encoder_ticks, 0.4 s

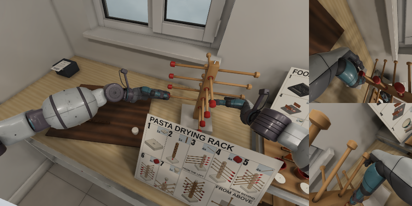R joints 71 57 -71 116 21 -44 156, 741 -136 166, 45 81 -38, 67 -59 -46, 119, tips 22 -13 152, 30 130 154, 6 130 155. L joints 52 54 -49 104 94 -28 87, 708 122 159, 9 -100 -1, -70 -7 71, 23, tips 21 -36 153, 34 -80 155, 9 -79 154. Torso joints 483. Base. Head 17 48. Camera 190 23 685, 64 19 -74, 29 -96 0
2858,2698,1238,3367,2283,1546,3818,119,22,-13,152,30,130,154,6,130,155,2645,2664,1496,3231,3118,1730,3033,23,21,-36,153,34,-80,155,9,-79,154,483,0,0,2048,2237,2592

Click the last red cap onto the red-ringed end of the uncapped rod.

2858,2698,1238,3367,2283,1546,3818,119,22,-13,152,30,130,154,6,130,154,2629,2674,1518,3224,3165,1722,2986,24,21,-36,153,33,-80,155,9,-79,154,483,0,0,2048,2237,2592
